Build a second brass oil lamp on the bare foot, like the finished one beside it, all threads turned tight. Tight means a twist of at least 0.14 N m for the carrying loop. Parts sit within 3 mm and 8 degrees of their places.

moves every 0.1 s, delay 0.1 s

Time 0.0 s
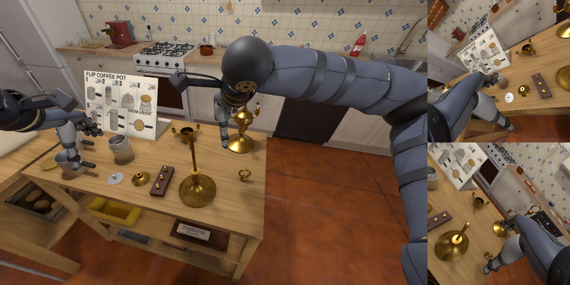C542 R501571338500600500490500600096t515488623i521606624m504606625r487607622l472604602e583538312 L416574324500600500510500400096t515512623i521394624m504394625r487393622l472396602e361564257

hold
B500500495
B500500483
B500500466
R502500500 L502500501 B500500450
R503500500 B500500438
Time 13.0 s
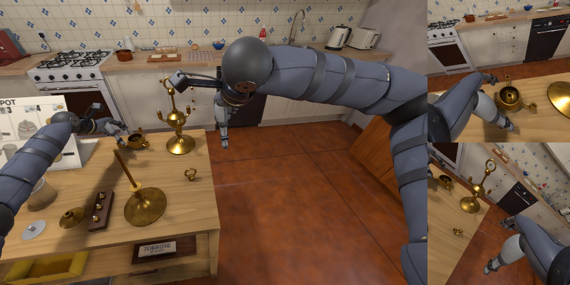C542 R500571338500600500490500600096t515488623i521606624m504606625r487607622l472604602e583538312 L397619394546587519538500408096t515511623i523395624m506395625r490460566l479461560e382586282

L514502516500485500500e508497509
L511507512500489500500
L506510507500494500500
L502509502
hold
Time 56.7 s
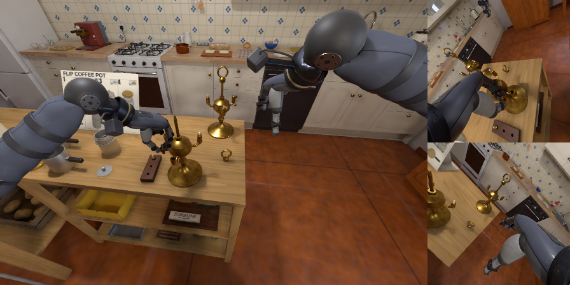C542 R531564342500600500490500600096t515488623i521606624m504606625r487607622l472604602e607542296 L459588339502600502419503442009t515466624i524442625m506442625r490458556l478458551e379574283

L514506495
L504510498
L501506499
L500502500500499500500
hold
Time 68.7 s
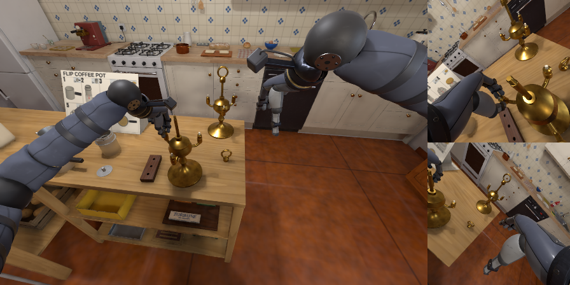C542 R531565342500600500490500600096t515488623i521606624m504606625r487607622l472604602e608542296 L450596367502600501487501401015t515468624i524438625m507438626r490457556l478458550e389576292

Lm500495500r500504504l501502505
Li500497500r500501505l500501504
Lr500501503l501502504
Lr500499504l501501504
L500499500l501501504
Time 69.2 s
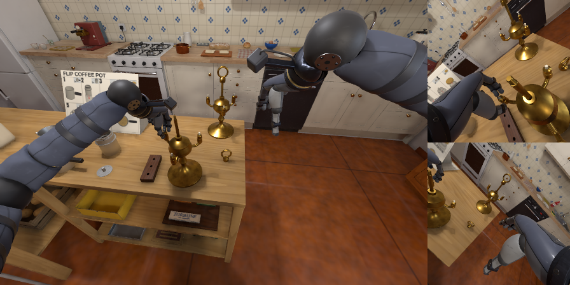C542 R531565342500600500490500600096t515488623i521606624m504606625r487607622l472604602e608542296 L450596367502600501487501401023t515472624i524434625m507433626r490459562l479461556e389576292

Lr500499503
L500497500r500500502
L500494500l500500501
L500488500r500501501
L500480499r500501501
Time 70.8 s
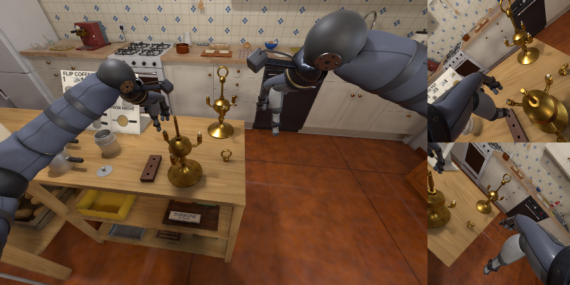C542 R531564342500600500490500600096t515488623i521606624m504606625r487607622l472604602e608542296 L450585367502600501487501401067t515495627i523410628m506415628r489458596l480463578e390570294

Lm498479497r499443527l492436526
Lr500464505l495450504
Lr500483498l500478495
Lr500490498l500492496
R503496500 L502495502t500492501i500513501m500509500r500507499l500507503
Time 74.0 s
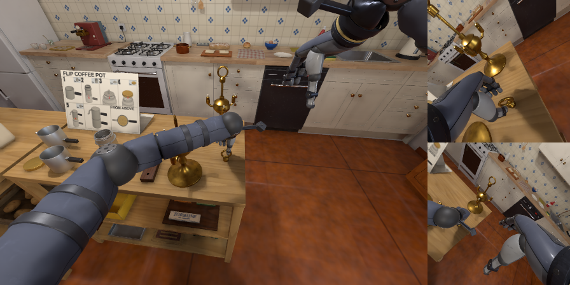C542 R546547344500600500490500600096t515488623i521606624m504606625r487607622l472604602e612538290 L510624374500600500505500400034t515478624i521429626m504428626r488428622l472426609e440573309

L500527499
L500525500i500502500m500501500r500503500l500502500
L500520500t500495499i500504499m500502499
L500515500t500498500i500502500m500503500l500502500e502505498
Lt500494499i500503499m500502499e501500500
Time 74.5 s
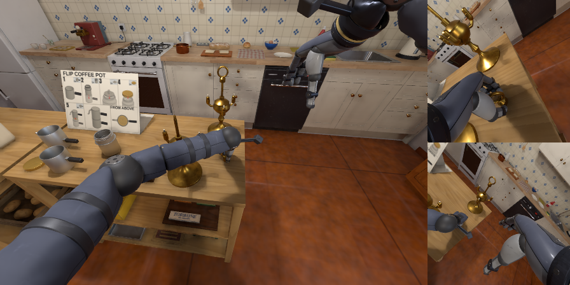C542 R546547344500600500490500600096t515488623i521606624m504606625r487607622l472604602e612538290 L510638374500600500505500400029t515475624i521432625m504430625r488431622l472428609e442581307

L500502500t500500501i500499500m500501500
hold
Lt500499501i500503501m500503501r500505500l500504500
Lt500495500i500504500m500504500l500505500
Lt500494500i500505500m500505500r500506500l500505500
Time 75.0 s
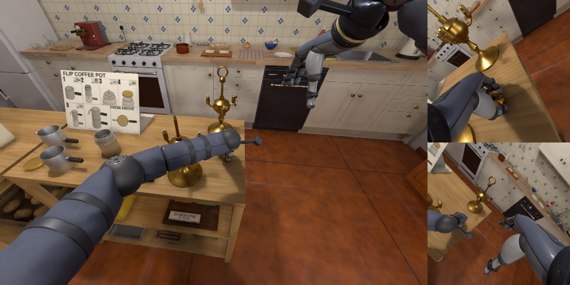C542 R546547344500600500490500600096t515488623i521606624m504606625r487607622l472604602e612538290 L510638374500600500505500400025t515474625i521433626m504433625r488433622l472431609e442581307

Lt500494500i500506500m500505500r500506500l500506500
Lt500500499m500501500r500506500l500506500
Lt500494498i500502499m500501499r500503500
Lt501487496i500504498m500502498
Lt502480494i500507497m500504498
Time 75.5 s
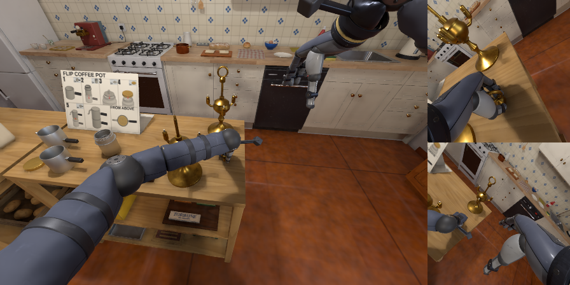C542 R546547344500600500490500600096t515488623i521606624m504606625r487607622l472604602e612538290 L510638374500600500505500400019t515470624i521437626m504435625r488441622l472439609e442581307

Li499509497m500505498
Lt501485495m500506498
Li499510497
Lm501506498
hold
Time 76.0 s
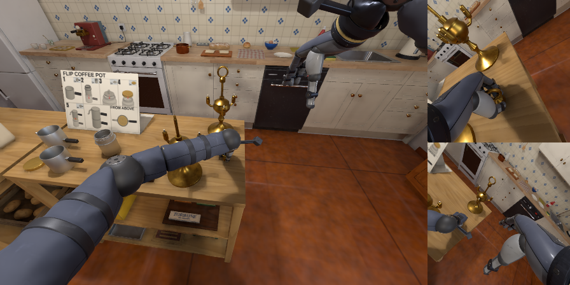C542 R546547344500600500490500600096t515488623i521606624m504606625r487607622l472604602e612538290 L510638374500600500505500400017t515468624i521437625m503435625r488441622l472439609e442581307

L499498500
L499491500
L500481499
L499469499500501500500
L496460498499502500500
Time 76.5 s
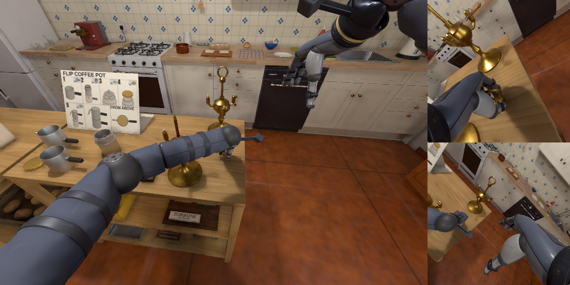C542 R546547344500600500490500600096t515488623i521606624m504606625r487607622l472604602e612538290 L510633374500600500505500400017t515468624i521437625m504435625r488441622l472439609e441579307

L492452497499504500500e484476505
L489449495500506500500e479474504
L484448494500507500500e476474503
L481449492500507500500e474475501
L477450491499507500500e473478499
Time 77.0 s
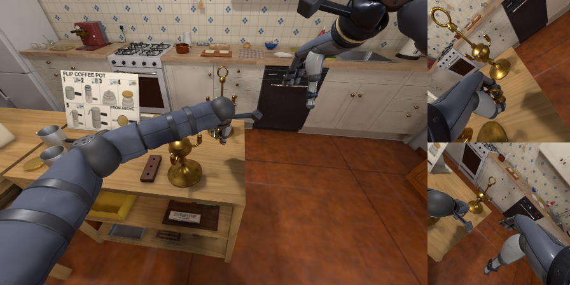C542 R546547344500600500490500600096t515488623i521606624m504606625r487607622l472604602e612539290 L503605371500600500494500400017t515468624i521437625m504435625r488441622l472439609e429565310

L475452490499508500500e471477497
Re501498498 L473454488500508500500
L470455487500508500500
L468456487499508500500
L466458486499507500500
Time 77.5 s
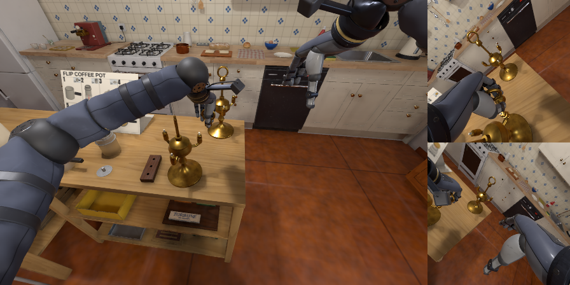C542 R546547344500600500490500600096t515488623i521606624m504606625r487607622l472604602e612538289 L488580365500600500480500402017t515468624i521437625m504435625r488441622l472439609e413554306

L465461486500507500500
L464464485500506500500
L464471485499504500500
L467480486499503500500
L476495490
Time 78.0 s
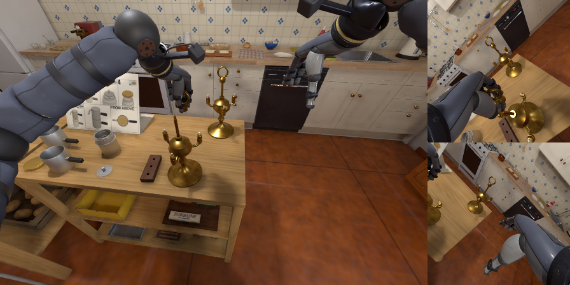C542 R546547344500600500490500600096t515488623i521606624m504606625r487607622l472604602e613538289 L469564358500600500471500404017t515468624i521437625m504435625r488441622l472439609e397549299

L487506495
L495508498
hold
L501500500t502486496m500507498
hold
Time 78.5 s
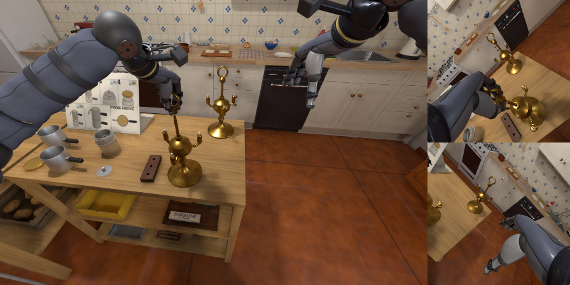C542 R546547344500600500490500600096t515488623i521606624m504606625r487607622l472604602e612538289 L466566356500600500471500404017t515468624i521437625m504435625r488441622l472439609e394551297

hold
hold
L500500500
L500501499502500499500
L500503498503500499500
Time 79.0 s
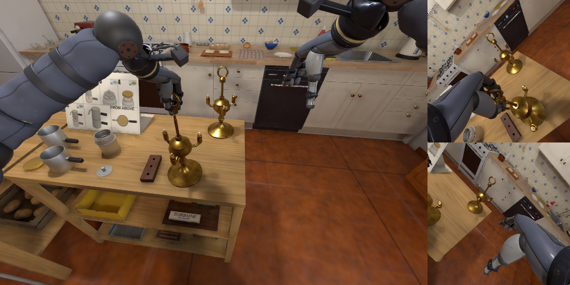C542 R546547344500600500490500600096t515488623i521606624m504606625r487607622l472604602e612538289 L466566356500600501471501404017t515468624i521437625m504436625r488441622l472439609e394551297

L500504498502500499500
L500505498501500499500
L501505499501500499500
L501505500
L500505500
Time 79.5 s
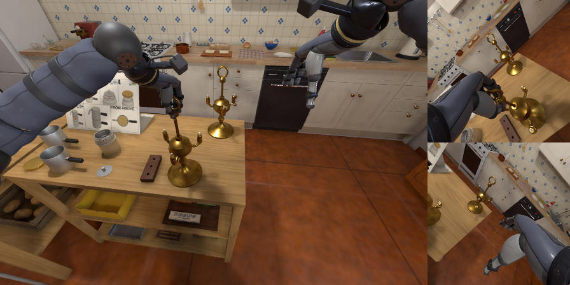C542 R546547344500600500490500600096t515488623i521606624m504606625r487607622l472604602e613538289 L466568356502600503471504404017t515468624i521437625m504436625r488441622l472439609e392553296

L499504500
L500504500
L500504500
L500503500
Lt500485496
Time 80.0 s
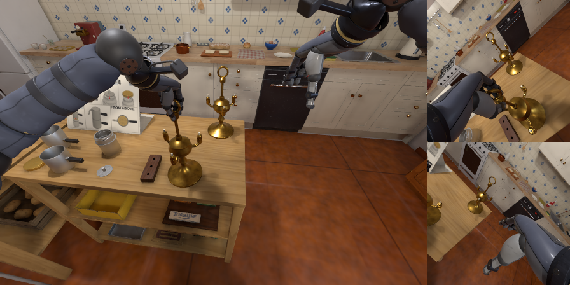C542 R546547344500600500490500600096t515488623i521606624m504606625r487607622l472604602e612538289 L466570356502600504471504404017t515468624i521437625m504436625r488441622l472439609e392554296

hold
hold
R492510503500500501500t500508501i500492501m500492500r500492500l500494503 L500503500500508500500e496499497
R484520507500499502500t500512501i500488501m500488500r500488500l500491505 L500503499500516500500
R475530510500497505500t500512501i500487501m500488500r500488500 L499503500499520500500
R470536512500496508500t500512500i500489500m500488500r500488500l501494503 L499503500499520500500
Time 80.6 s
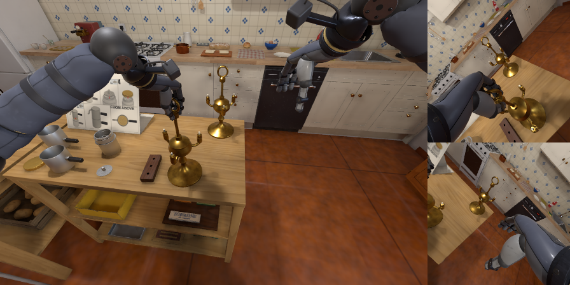C542 R540554346496600500488500599080t515499624i521593626m504595625r488595622l472597606e611540292 L466570356503600503454504411017t515468624i521437625m504436625r488441622l472439609e390554295

R468541513500495510500t500512500i500489500m500488500r500488500l501491503 L499503500500520500500
R467542513500495511500t500512500i500490500m500488500r500488500l501490502 L499503500500520500500t501489497i500507498m501504498
R467542512500494512500t500505500i500499500m500499500r500495500l500492501 L499503500500520500500t500496499i500502499m500502499
R467542512500494512500t501519498i500491499m500496499r500495500l499495499 L499503500499519500500t500501500i500499500m500499500r500499500l500499500
R468542513499494513500t500503500i500496500m500496500l499503498e495522507 L500502500499512500500t500502500i500498500m500498500r500497500l500497500
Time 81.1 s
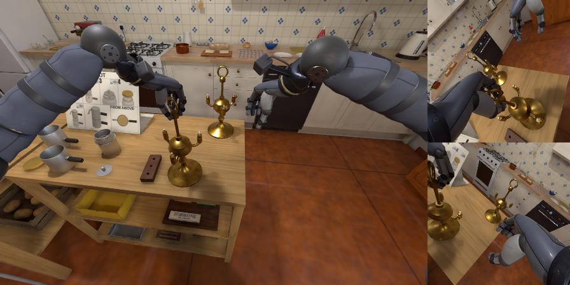C542 R524573352479598498480497598055t515513624i521583626m504584625r488582622l474582611e610550296 L466570355503600503428504431018t515469624i521436625m504435625r488441622l472439609e389557295

R467543513499494513500t500509499i500494500m500494500l499499498 Lt500503500i500497500m500497500r500496500l500496500
R467543512498494513500t499494500i500501500m500498500 L500500500500501500500t499504500i500496500m500496500r500495500l500495500
R467543511498494513500t500495500l500498500 Lt499513500i500489500m500489500r500489500l499485500
R467543511498495513500 Lt500520500i500482500m500482500r500484500l500479500
R467544511498495513500 L500498500t500518500i500483500m500484500r500479500l499481500
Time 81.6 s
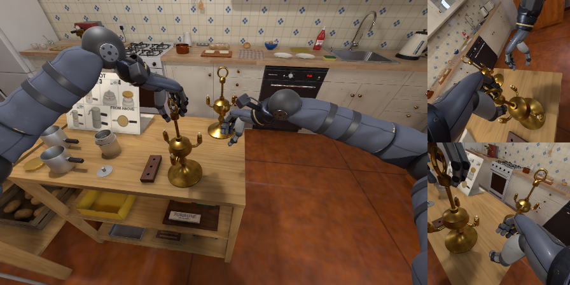C542 R505597358458590491470495595046t515517624i521578625m504578625r488579622l472581609e605564300 L466571355504600502423504436037t515479625i521427625m504426625r488431622l471426610e390558295

R467543510498495512500 L500495500i500489500r500486500l502489499
R467543508498496511500 L500491500500500501500r500491499
R467544506498497509500 L500489501l501498499
R468544505498497507500 L500487501499500501500l500499500
R472538502499498505500 L500488501499500501500
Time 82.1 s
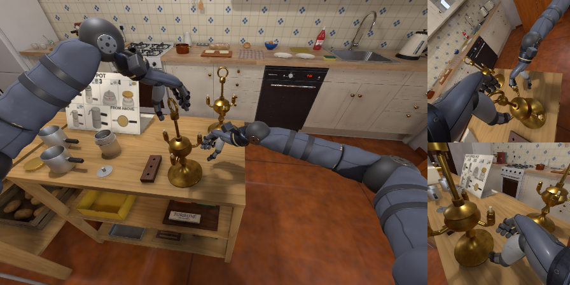C542 R487619362443580483463493593048t515515624i521578625m504579625r488579622l472581609e594580305 L466567356503600501423503436065t515493625i521413626m504413625r488412621l473410609e391556296

R477530498 L499488501499500502500
R483521496 L499488501
R487514495 L500488500t500505500i500496500m500495500r500496500l500496499
R491511496 L501493500500500501500i500495500r500495500
R493510497 L500497500
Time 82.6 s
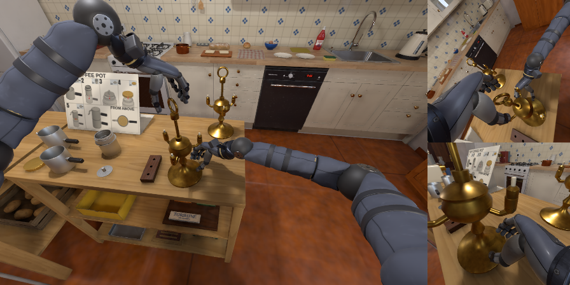C542 R476633360440578482462492592048t515515624i521578625m504579625r488579622l472581609e584590307 L465561356500600500423500436073t515497625i521409626m504409625r487408621l473409608e394552297

R496509498
R498508499
R500509499
R500512499
hold
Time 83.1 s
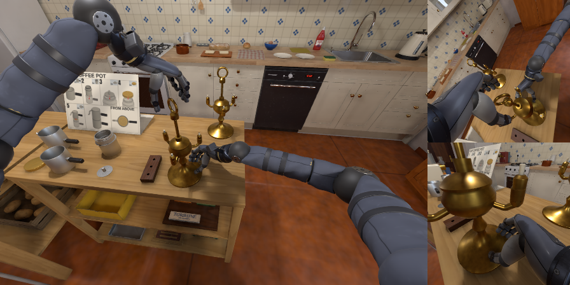C542 R475635361440578483462491592048t516515624i521578625m504579625r488579621l472581609e583591307 L465561356500600500423500436075t515498625i521408626m504408625r487407621l473408608e393552298

Rt498500500r499500500
Rt497500501
Rt496500501
Rr498500501
Rt495500500
L498501503
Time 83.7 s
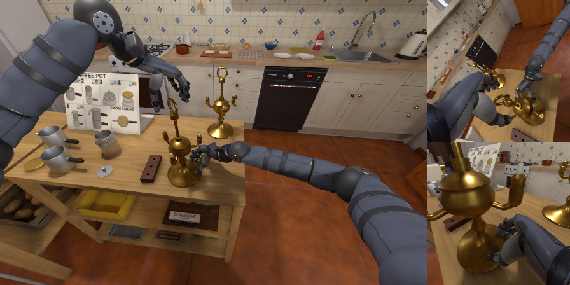C542 R475635361440578482462492592048t517515625i521578625m504579625r488579621l472581609e582591307 L465561356500600500423500436075t515498625i521408626m504408625r487407621l473408608e393552298

Rt494500500
L498502503
Rt494500500
hold
Rt493500500
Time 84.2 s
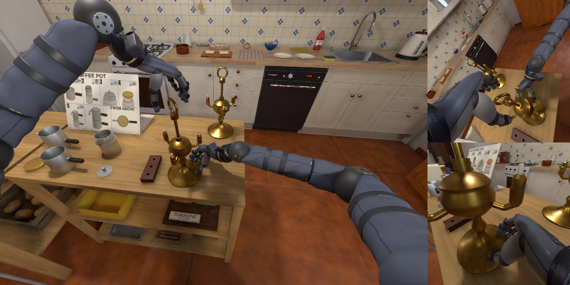C542 R475635361440578483462492592048t517515625i521578625m504579625r487579622l472581609e582591307 L465561357500600500423500436075t515498625i521408626m504408625r487407621l473408608e393552298

Rr500499501 L501501507
Rt493500500 L504501517500498499500
Rt493500500 L507502525500496499500
Rr500499500 L509502526500495500500
Rt492500499 L510501523500495500500
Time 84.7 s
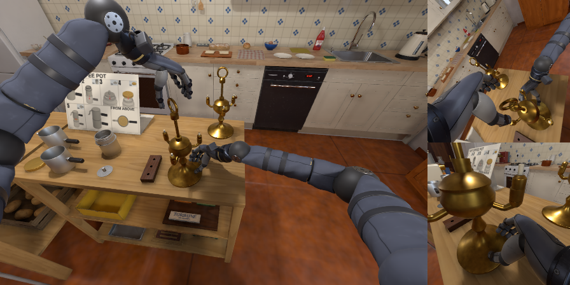C542 R475635361440578483463492592048t517515625i521578625m504579625r487579622l472581609e582591307 L467561364500600500426500433075t515498625i521408626m504408625r487407621l473408608e397551300

L511500518500494500500
Rt491501499 L512501513500494500500
R499512498 L514501506500494500500
L514501499500494500500t501496500
L512501493500494500500
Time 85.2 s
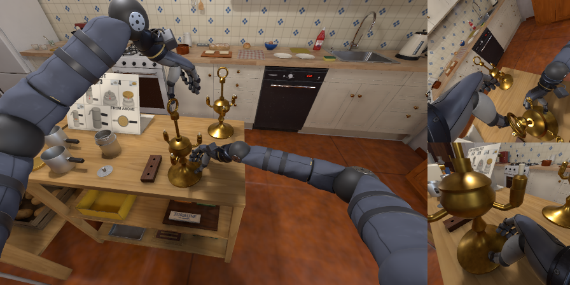C542 R475635361440578483463492592048t516515624i521578625m504579625r487579621l472581609e583591307 L474561369500600500434500425077t512500624i521408626m504408625r487407621l473408608e406549304

Rt491501499 L507501488500494500500t504496501
L501501485500494500500t505499501
Rr500499500 L493501485500494500500t505502500e486497493
Rt490502500e499501501 L486502489500494500500t504504500
L481501495500494500500t502505500
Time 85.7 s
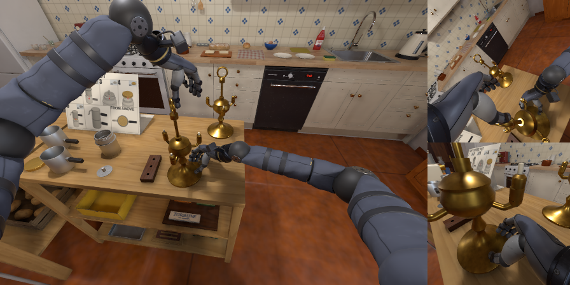C542 R475634361440578483462492592048t515515624i521578625m504579625r488580621l472581609e582590307 L474561362500600500442500418071t517494625i521408626m504408625r487407621l473408608e400548302

L479501502500494500500t500506499
L480502508499494500500t498505499
L483502514499494500500t497505499
Rr500497501 L489502518500494500500t496504500
L496501520500495500500t495502500
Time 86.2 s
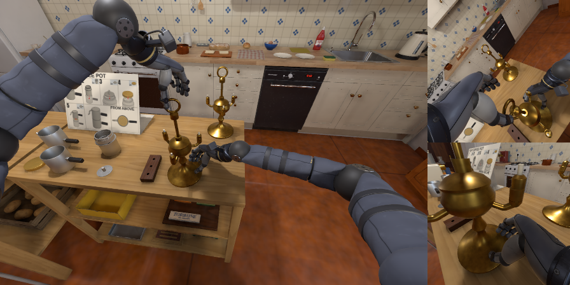C542 R475634361440578482462492592047t515516625i521578625m504579625r487580621l472581609e583590308 L466561365500600500451500413078t519501624i521408626m504408625r487407621l473408608e397548300

L503501519500495500500t494499500
L509501516500494500500t495496500
L513502510500494500500t496495500
Rr501498500 L515502503500494500500t499494501
L513501497500494500500t502494501
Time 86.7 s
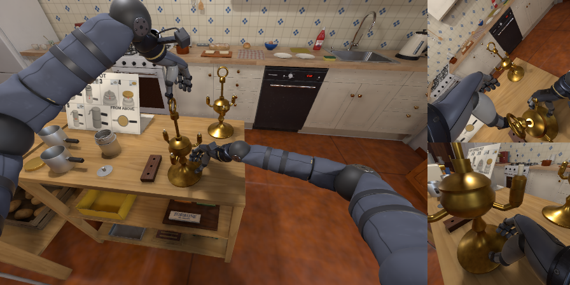C542 R475634361440578483463492592049t515515625i521578625m504579625r488579622l472581609e583590308 L470561372500600500462500408079t509502623i521408626m504408625r487407621l473408608e404546303

L511501490500494499500t505494501
Rt492502499r500498499 L505501486500494499500t507497501
Rt492503499 L497502484500494500500t507501500
L490502485500494500500t506504500
L483501490500494500500t503505500
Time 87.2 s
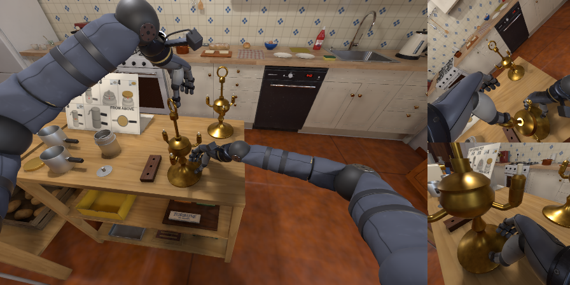C542 R475634361440578482462492592048t515515624i521578625m504579625r488579621l472581609e582590308 L472561365500600500471500404070t516493625i521408626m504408625r487407621l473408608e403546302

Rt492502499r499497500 L480501497500494500500t501506500
L479502504499494500500t498506499e490496494
L482502510499495500500t497505499e494496496
L485501515500494500500t495504499
L491501518500494500500t494501500
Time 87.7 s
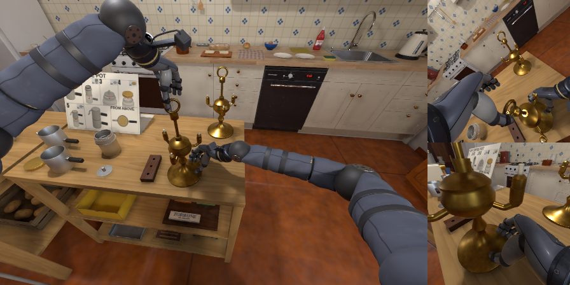C542 R475634361440578482462492592048t514515624i521578625m504579625r488579621l472581609e583590308 L463561366500600500483500401079t519502624i521408626m504408625r487407621l473408608e397545300

L499501520500495500500t494499500
L505502518500495500500t495497500
Rr499497501 L511502513500494500500t497495500
Rt493502500 L513502506500494500500t500494501
L515501500500494500500t502495501
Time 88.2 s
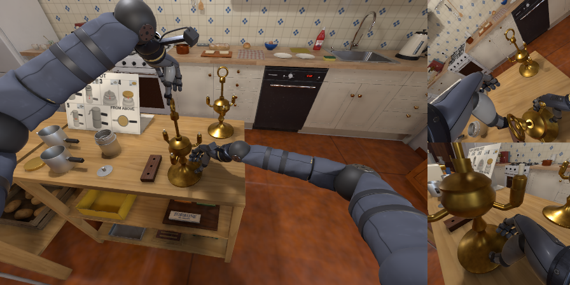C542 R475634361440578483462492592049t514514624i521578625m504579625r487578622l472581609e583590308 L466561373500600500493500400077t510501623i521408626m504408625r487407621l473408608e404544303

L513501493500494500500t505496501
Rr500498500 L509502487500494500500t507499501
Rt494504499 L502502484500494500500t507502500
L494502484500494500500t505505500
Rr499498500 L487501487500494500500t502506499
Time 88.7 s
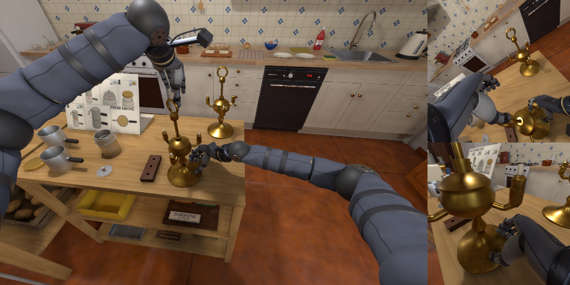C542 R475634361440578483462492592048t514515624i521578625m504579625r488579622l472581609e582590308 L468562366500600501504501400071t517494625i521408626m504408625r487407621l473408608e404543302

Rr499498500 L482501492499494500500t500506499
Rt494504500 L479502499499494500500t498505499
L480502506499494500500t497504500
L483501512500494500500t495503500
L488501516500495500500
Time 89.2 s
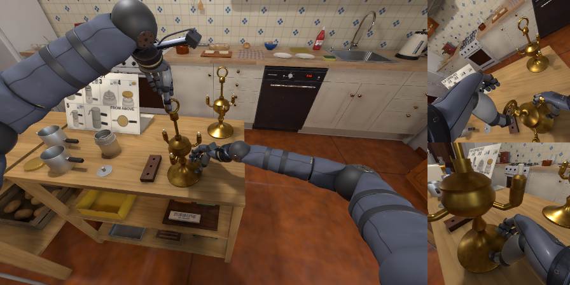C542 R475634361440578482462492592048t514516624i521578625m504579625r488579622l472581609e583590308 L459562366500600500516500401080t519503624i521408626m504408625r487407621l473408608e400543301

Rt495503499 L494502518500495500500t494498500
L501502518500494500500t496496500e512494505
L507502515500494500500t497494501
Rt495503500 L513501510500495500500t500493501
L515502504500494500500t503493501
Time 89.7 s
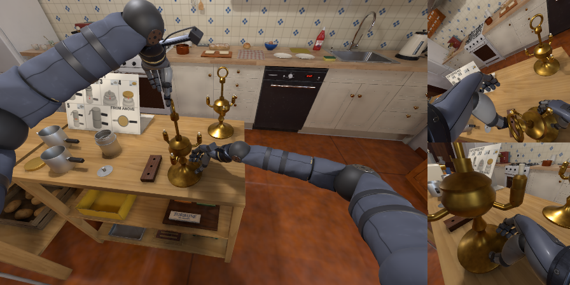C542 R475635361440578483462492592048t514515624i521578625m504579625r487579621l472581609e583590308 L461562372500600500526500403077t509500624i521408626m504408625r487407621l473408608e406542303

L515502496500494500500t506496501
L512502490500494500500t507499500
L506502485500494500500t507503500
Rt496504500 L498502483500494500500t504505500
L491501484500494500500t502506500e490496495
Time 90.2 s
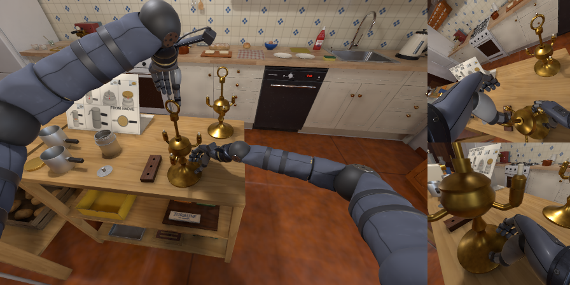C542 R475634361440578482462492592048t515515624i521578625m504579625r488579622l472581609e582590307 L465562367500600501535501406070t517493625i521408626m504408625r488407621l473408608e409541304

L485501488499494500500t499506499e487490492
L481501494499494500500t497505499e486490491
L480501499499495500500t496505499
L484502503500496500500t495503500
L493501502t496498500i500507500m500508500r500508500l500508501
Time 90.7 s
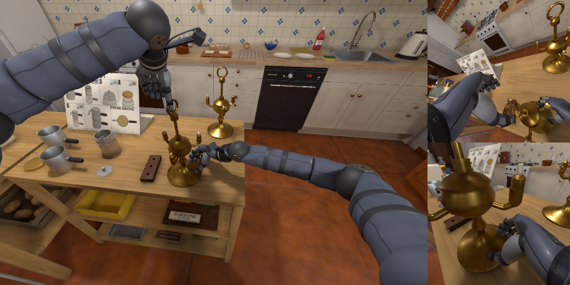C542 R475634361440578482462492592048t515516625i521578625m504579625r488579622l472581609e583590308 L458562363500600500545500411078t519502624i521408626m504408625r487407621l473408608e403538301

Rt495503499 L504501495t497497500i500511500m500512500r500513500l500512501e500490497
L512502490t498498500i500511500m500512500r500513500l500511500e502487497
L514505489i500511500m500512500r500512500l500506499e504490499
L514508492i500512500m500512500r500512500l499508499e506493501
L511510498i500512500m500512500r500512500l500511500e506494501
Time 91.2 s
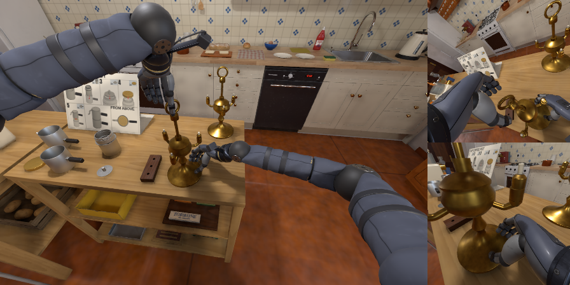C542 R475634361440578483462491592048t515515624i521578625m504579625r488579621l472581609e583590308 L462563358500600501546501411061t515500624i521423626m504425625r488424621l473422609e403534300

L508512501t500492501i500502500m501500500r500505500l500505500e504497501
L504513501t501476500i500507498m501502499r500503500l500503500
Rt495504500 L501514502t500493500i500504500m500503500r500502500l500502500
L500514502t500492499i500504500
L499511502t499490500
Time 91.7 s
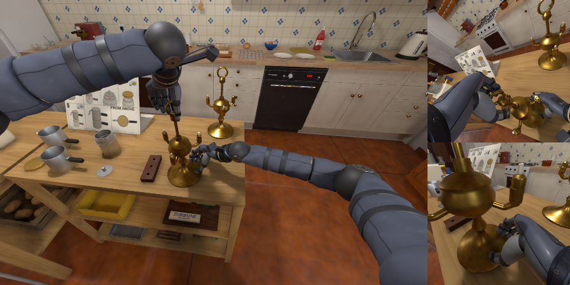C542 R475634361440578483462491592048t515515624i521578625m504579625r487579621l472581609e583590308 L465569358500600501546501411038t515486625i521434625m504433625r488433621l472431609e404534300

L499507502t500486500
Lt500491499i500505499m500503499
Lt502477493i499513496m500507497
Lt500495500i500504500m500505500r500504500l500505500
Lt500502501i500498501m500498501r500505500l500506500
